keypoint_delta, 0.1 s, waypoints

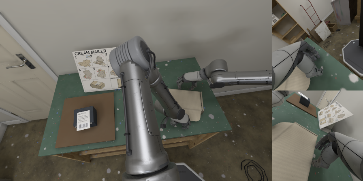R 273 733 476, -1 100 1, -95 -2 31, 46, tips 13 19 134, 25 81 136, 7 82 135, -11 82 131. L 204 795 248, 0 100 0, -99 0 16, 40, tips 14 -23 134, 25 -78 135, 6 -79 135, -11 -81 132. Base. Camera 823, -5 84 54, 100 6 0

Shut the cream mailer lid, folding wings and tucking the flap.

R499504500508499499499501501t500500500i500504500m500500500r500500500 L504470523499499499499499500t500500500i500500500m500500500r500501500 B500500500
